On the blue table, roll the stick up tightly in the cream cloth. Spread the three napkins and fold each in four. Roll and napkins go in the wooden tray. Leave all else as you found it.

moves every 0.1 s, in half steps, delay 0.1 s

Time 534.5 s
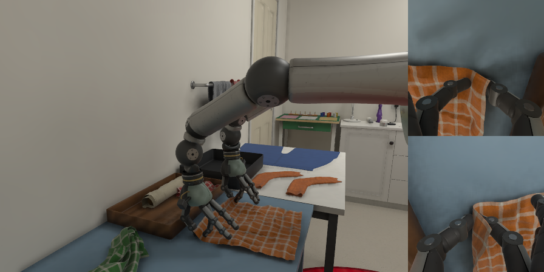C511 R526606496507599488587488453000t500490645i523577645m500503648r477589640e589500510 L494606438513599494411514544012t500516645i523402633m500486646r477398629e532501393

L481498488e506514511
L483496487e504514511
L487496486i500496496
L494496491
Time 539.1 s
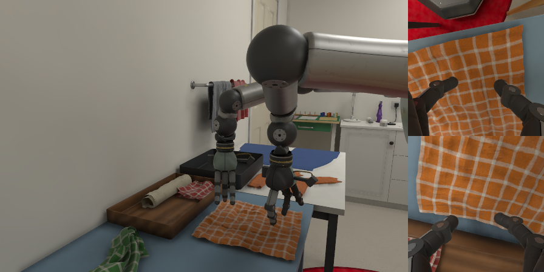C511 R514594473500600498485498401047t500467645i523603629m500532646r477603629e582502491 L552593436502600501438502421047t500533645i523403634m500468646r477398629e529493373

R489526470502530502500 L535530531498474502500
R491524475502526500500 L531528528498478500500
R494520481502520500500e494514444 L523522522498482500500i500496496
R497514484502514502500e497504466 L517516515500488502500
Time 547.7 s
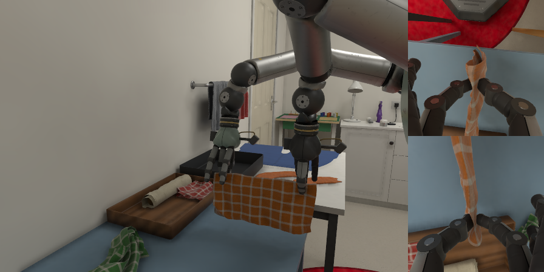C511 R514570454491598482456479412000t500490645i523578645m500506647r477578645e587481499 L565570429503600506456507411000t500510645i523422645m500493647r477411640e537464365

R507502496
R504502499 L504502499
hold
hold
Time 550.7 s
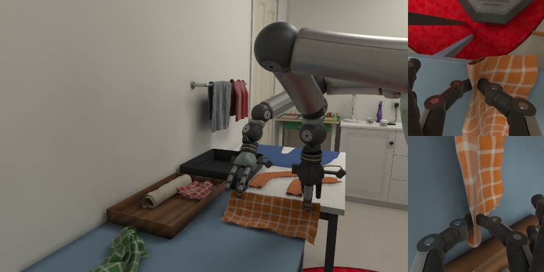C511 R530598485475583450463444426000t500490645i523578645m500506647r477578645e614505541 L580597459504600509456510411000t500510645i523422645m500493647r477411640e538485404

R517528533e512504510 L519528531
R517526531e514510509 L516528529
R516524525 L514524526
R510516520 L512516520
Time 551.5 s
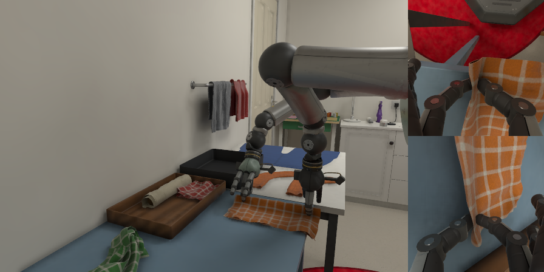C511 R534605495475582449463443427000t500490645i523578645m500506647r477578645e618508545 L585604468504599509456510411000t500510645i523422645m500493647r477411640e542492414

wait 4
R499500496 L499502496
R499498494 L499502494
hold
hold
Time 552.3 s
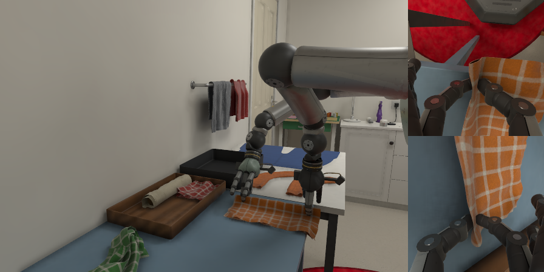C511 R534605494475582449463443427000t500490645i523578645m500506647r477578645e618508544 L585604468505599510456511411000t500510645i523422645m500493647r477411640e542492413

hold
R502502498502500500500t500511495i500502499m500484492r500501499 L502502500502500500500t500490495i500498499m500517491r500499499e502494502
R500502498504500499500t500503497i500511495m500495496r500510494 L502504502503500497500t500497498i500489495m500507496r500494496
R500500498506500499500t500493499i500514492m500507499r500514492 L503506503505500497500t500506499i500481489m500493498r500493495
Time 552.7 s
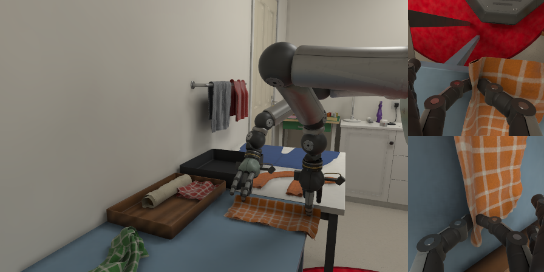C511 R534605494475583450463444426000t500490645i523581644m500506647r477580644e617507544 L585605468505599511456512411000t500511645i523420644m500493647r477410640e542492413

R502498500507500496500t500489500i500517489m500513500r500519488 L503504503507500496500t500510500i500478485m500488500r500491494
R504498501509500496500t500488501i500512491m500514501r500517488 L506502509509500496500t500511500m500486500r500493495
R504500501509500496500t500492501i500512491m500509501r500512491 L509502512509500496500m500490501r500495496
R505500505509500494500t500497500r500506495 L512500516507500496500t500504500m500496500r500496496
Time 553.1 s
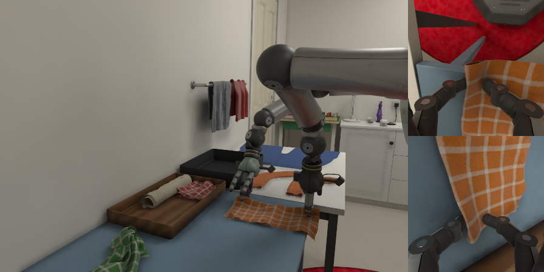C511 R534605495478586455461450423021t500480645i523598633m500519647r477600631e616505543 L586605470508598517457519412020t500520645i523399630m500481646r477402633e540494411

R506498509511500494500i500505496r500503498 L512498520507500496500t500501500r500496496
R509494512513500493500 L513498522509500496500r500497497
R508490510513500495500 L510496520509500496500r500498498
R506482507515500493500 L507486513
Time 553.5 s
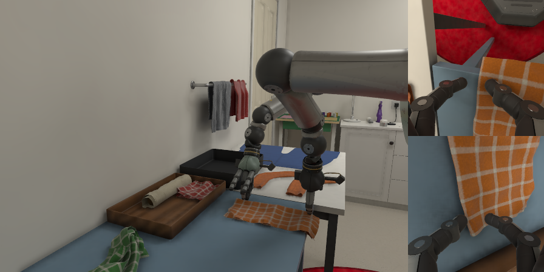C511 R536603498481591463459458419022t500479645i523602629m500519647r477603629e614501542 L589604476511597522457525413023t500521645i523398629m500480646r477402633e540496411

R503470503517498492500 L506472507
R500458498517500492500 L504458501497500503500e510458508
R501454494515500493500 L502452498491500504500r500498498
R501470494511500496500 L502466498493500504500
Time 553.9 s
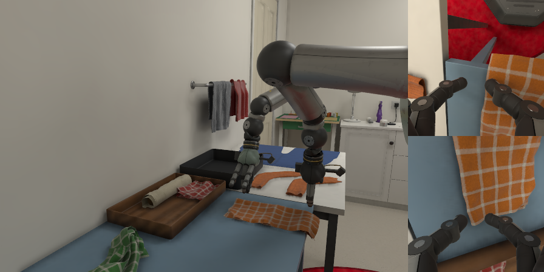C511 R536595498487596474458471414022t500479645i523603629m500519647r477603629e610493538 L589596477510598520457522413023t500521645i523398629m500481646r477403634e542488412

R502492498
Lr500496497
hold
R502500498
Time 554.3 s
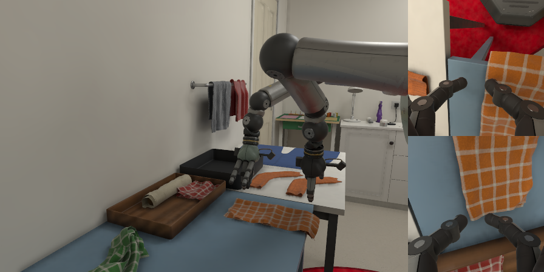C511 R536594499488596476457473414022t500479645i523603629m500519647r477603629e609492537 L589594477509598519457521412023t500521645i523398629m500481646r477403634e542487413

R501492496e495486495 L502494498r500496496e500490498
R502478498e495472495 L502480498r500496496e500476498
R502464498e497462497 L502464498e500462498
R502454498e498456498 L502454498e499454496
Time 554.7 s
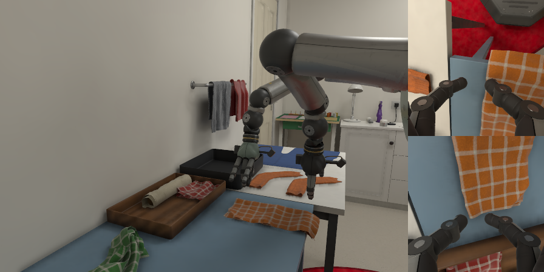C511 R536589498488596476457473414022t500479645i523603629m500519647r477603629e609487537 L589590477509598519457521412023t500521645i523398629m500481646r477401633e542483413

R502448498e498452498 L502448498e499450496
R502450498e497452497 L500452498e499450496
R502460498e497458497 L499460496e500456498
R502462498e495460497 L501462496e500458498
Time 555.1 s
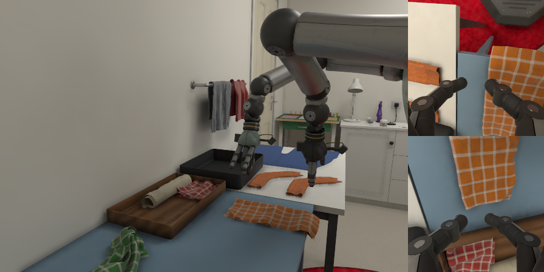C511 R536578498488596476457473414022t500479645i523603629m500519647r477603629e610477537 L589579476509598519457521412023t500521645i523398629m500481646r477401633e542472412

R500458498e495458497 L502458498e500456498
R500458498e495456497 L502458498e500454498
R502460498e495458497 L502460498e500456498
R503468497e495462497 L502468498e500462500
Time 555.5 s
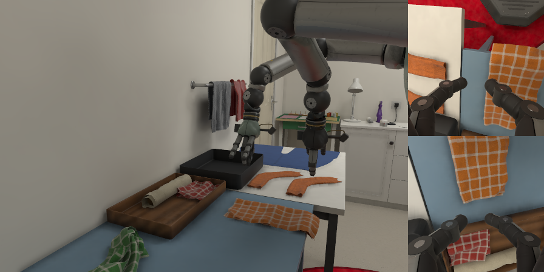C511 R536569498488596476457473414022t500479645i523603629m500519647r477603629e609467537 L589569476509598519457521412023t500521645i523398629m500481646r477401633e542463412

R502480498e495472495 L500482498e500474500
hold
L502500498
hold
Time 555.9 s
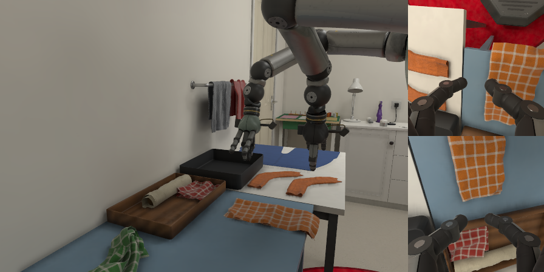C511 R536567498488596476457473414022t500479645i523603629m500519647r477603629e609464537 L589567476509598519457521412023t500521645i523398629m500481646r477401633e542460413

R502498498
hold
R506500499498502500500t500497500m500502500 L499500494500498500500t500503500m500497500
R514502499496508499500t500494500m500506500 L494504483502490498500t500507500m500493500
R526506499493516497500t500491500m500509500 L488508472505482493500t500510500m500490500
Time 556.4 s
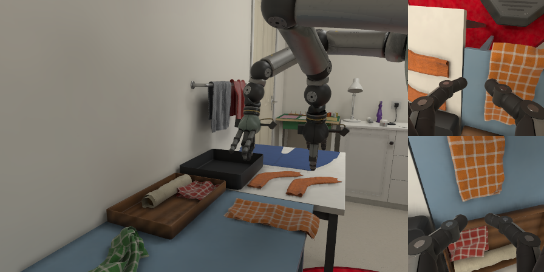C511 R537566498487596475456472415024t500479645i523603629m500520647r477603629e611465538 L589567476509598519458521411025t500522645i523398629m500479646r477401633e541460411

R540510496491526498500t500490500m500510500 L483510459506476491500t500510500m500491500
R546514494491530496500 L481512449506470489500
R550514494489532496500 L481514449505468487500t500504500
R549514492489532496500 L481516451505468487500e473518428
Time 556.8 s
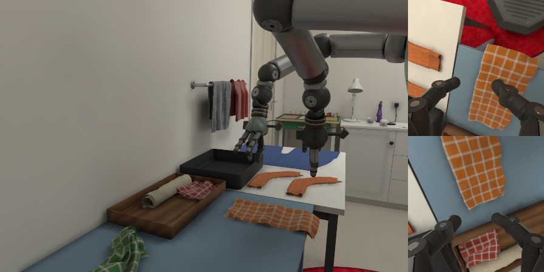C511 R545569498484594471440468427043t500469645i523603629m500530647r477603629e620469546 L585569467512596525479527406044t500532645i523398629m500470647r477401633e534466396

R549516490489532496500 L484516454506468489500
R546518486487532497500 L485516458506468489500
R548520484487532497500 L486518462506468489500
R545518482489532498500 L489518466506468489500
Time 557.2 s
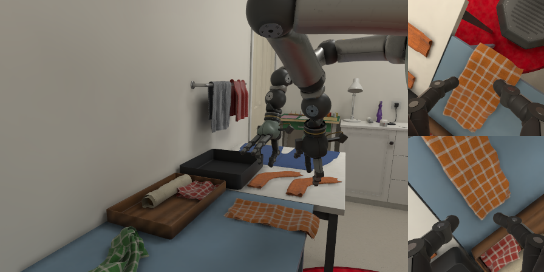C511 R555572496479592467423464448045t500468645i523603629m500531647r477603629e631474552 L581572458514594532505532405045t500532645i523398629m500469646r477401633e529471381

R545518480489530498500e545514517 L491518467508468488500
R546520476490530500500 L492518471510468492500
R547520472491532504500 L493520475511468496500
R546520466490532508500 L495520477512468498500
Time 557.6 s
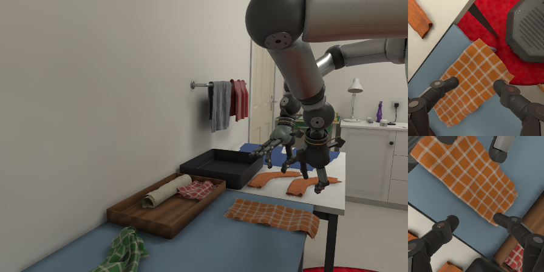C511 R565576491471590466413461471045t500468645i523603629m500531647r477603629e641479556 L579576452512590542531537412045t500533645i523398629m500469646r477401633e528479367

R545518462490532508500 L495518478514468499500
R544520458490532508500 L497520478514468499500e507538445
R543522454490532510500e531534504 L495522478514466499500e512540450
R541522452490532510500 L496522480514466499500
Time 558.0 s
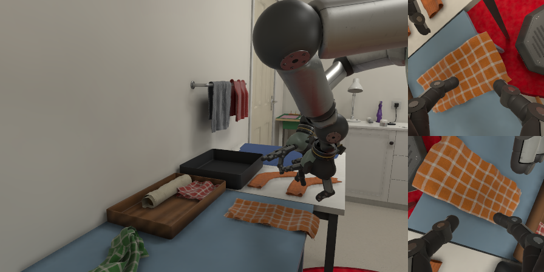C511 R575580483458585468411454497045t500468645i523603629m500531647r477603629e650488557 L577580448501585552552544426045t500533645i523398629m500469646r477401633e530488356

R539522451490530508500 L498522482515468501500
R541528452490532508500 L503526483515468501500
R542530456492532510500 L503528487514468499500e536570447
R542532458492528510500 L506534489515470501500e546584447
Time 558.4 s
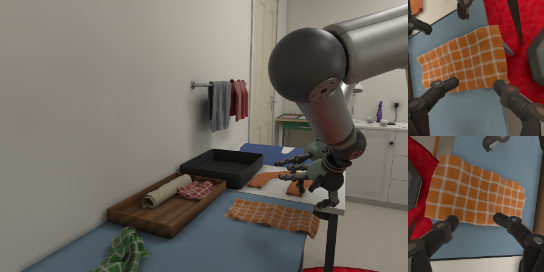C511 R583585473445579474417449522045t500468645i523603629m500531647r477603629e656500555 L577585445488580559568550447045t500533645i523398629m500469646r477401633e536502344

R537534464495522513500 L510536492513478505500e553590460
R538542467497518515500 L516542490512482510500e560596475
R535550474504512520500 L526550488514490516500e575604486
R532556479509504523500 L538560486512496520500e586606490
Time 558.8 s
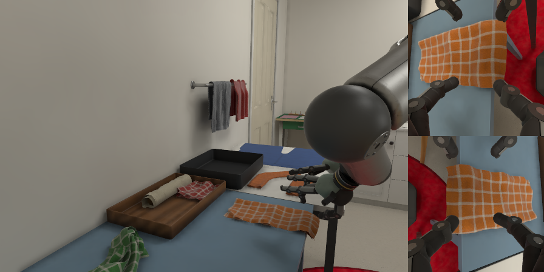C511 R591593465435573481426443536045t500468645i523603629m500531647r477603629e662518548 L579593443475573563573557463045t500533645i523398629m500469646r477401633e550523338

R527556484508500521500e533572454 L534556487510500520500e580584491
R520552488508500517500e532556458 L529550490508500517500e561560497
R516542488506500511500 L521542493507500513500
R512536491504500507500 L516536497
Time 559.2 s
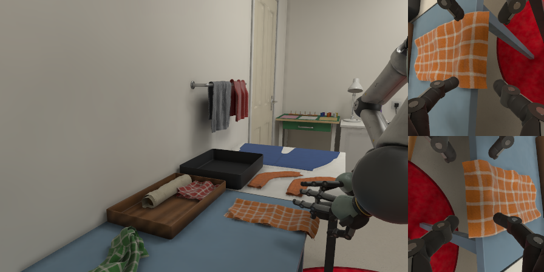C511 R597604462426566486434432532045t500468645i523603629m500531647r477603629e667531539 L585604440465565567566568467045t500533645i523398629m500469646r477401633e563537337

R507526494501500506500 L510526498503500505500
R503516495 L506516499
R503508497 L504508499
L502504500
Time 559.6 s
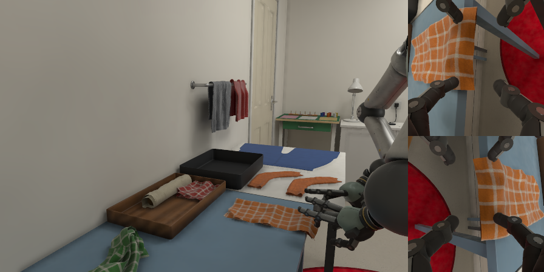C511 R598609461424563486436430531045t500468645i523603629m500531647r477603629e668533537 L587609440463563568563571469045t500533645i523398629m500469646r477401633e566540338

hold
hold
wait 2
R500502500
R500504502 L502502500
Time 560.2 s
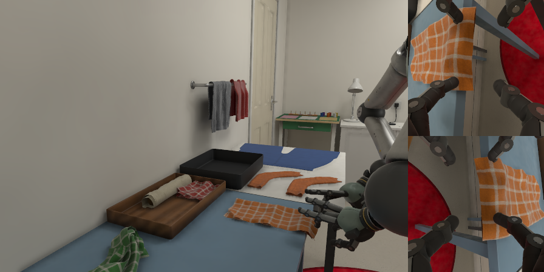C511 R598609461424563486436430531045t500468645i523603629m500531647r477603629e668533537 L587609440463563568563571469045t500533645i523398629m500469646r477401633e566540338

hold
R502502500
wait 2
R501506504t500497500m500503500 L498506502t500503500m500497500
R498510509t500496500m500504500 L497510507t500504500m500496500
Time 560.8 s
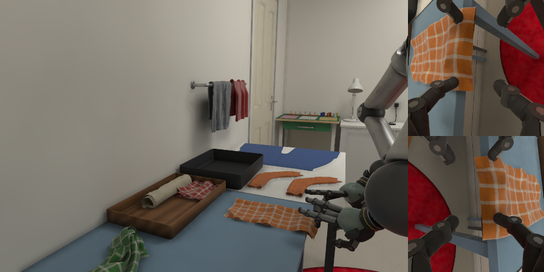C511 R598610462424563486436430531046t500467645i523603629m500531647r477603629e668533537 L587609440463563568563571469046t500533645i523398629m500469646r477401633e566540338

R493512514t500496500 L492510510m500496500
R487510517 L484508512
R481506518 L478506513
R477502517 L474504514e479488508
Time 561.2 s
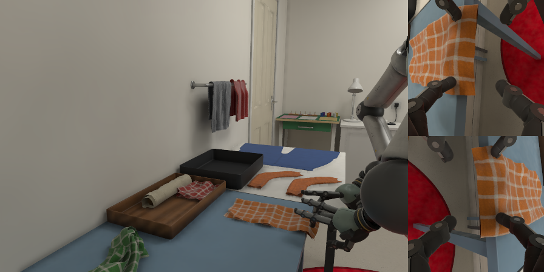C511 R595611466424563486436430531053t500464645i523603629m500534647r477603629e667531539 L584611443463563568563571469053t500536645i523398629m500466646r477401633e564539340

R477500515 L472500514e477486509
R476500513 L476498513e482486504
R480500510 L480498510e486488501
R485498507 L487500505e490490500
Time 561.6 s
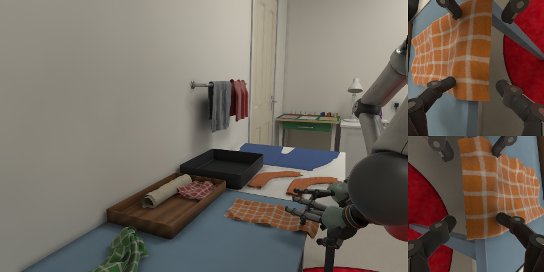C511 R590611469424563486436430531053t500464645i523603629m500535647r477603629e665529541 L578610446463563568563571469053t500536645i523398629m500465646r477401633e561537341

L494500501
hold
hold
R502502498
L500502500
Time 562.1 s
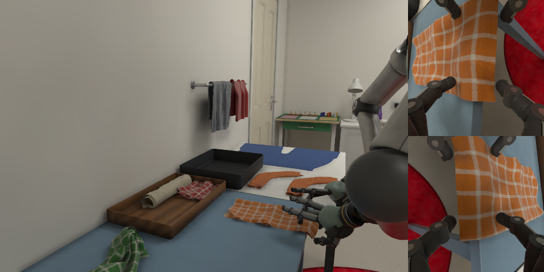C511 R589611469424563486436430531053t500464645i523603629m500535647r477603629e664528541 L577610446463563568563571469053t500536645i523398629m500465646r477401633e560536341

hold
Rt500504500m500496500 Lt500497500m500503500
Rt500505500m500495500 L504500499t500495500m500505500
Rt500505500m500495500
Rt500505500m500495500 Lt500495500m500505500
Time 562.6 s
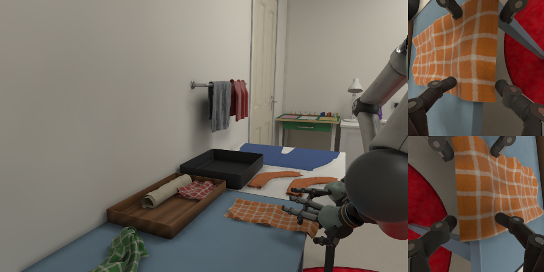C511 R589611469424563486436430531047t500467645i523603629m500531647r477603629e664528541 L577610446463563568563571469048t500534645i523398629m500468647r477401633e560536341

Rt500505500m500495500 Lt500495500m500505500
Rt500505500m500494500 Lt500495500m500505500
Rt500505500m500494500 Lt500495500m500505500
Rt500506500m500495500 Lt500495500m500505500
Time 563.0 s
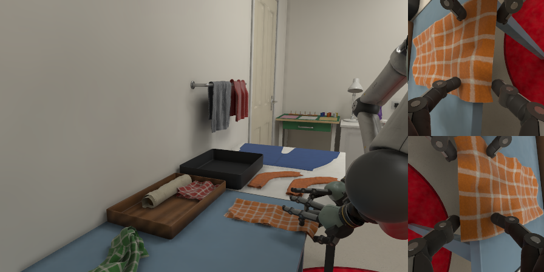C511 R589611469424563486436430531036t500472645i523603629m500526647r477603629e664528541 L577610446463563568563571469037t500529645i523398629m500474646r477401633e560536341

Rt500506500m500494500 Lt500495500m500505500
Rt500505500m500494500 Lt500495500m500505500
Rt500505500m500494500 Lt500495500m500505500
Rt500505500m500494500 Lt500495500m500505500
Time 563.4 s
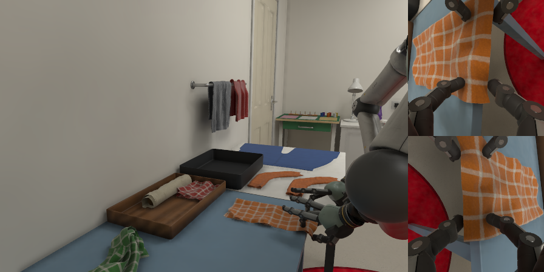C511 R589611469424563486436430531024t500477645i523603629m500519647r477603629e664528541 L577610446463563568563571469027t500524645i523398629m500479646r477401633e560536341

Rt500505500m500494500 Lt500495500m500505500
Rt500505500m500494500 Lt500495500m500505500
Rt500505500m500494500 Lt500495500m500505500
Rt500505500m500494500 Lt500495500m500505500
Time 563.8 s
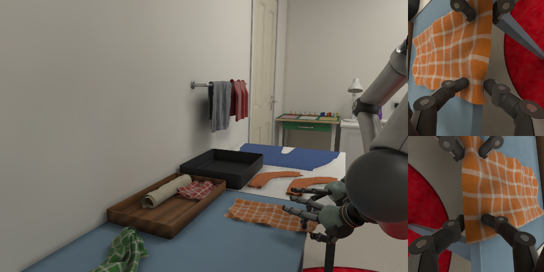C511 R589611469424563486436430531012t500483645i523603629m500513647r477603629e664528541 L577610446463563568563571469016t500518645i523398629m500484647r477401633e560536341

Rt500505500m500494500 Lt500495500m500505500
Rt500505500m500493499 Lt500495500m500506500
Rt500505500m500492499 Lt500494500m500507499
Rt500506500m500497499 Lt500494500m500503499
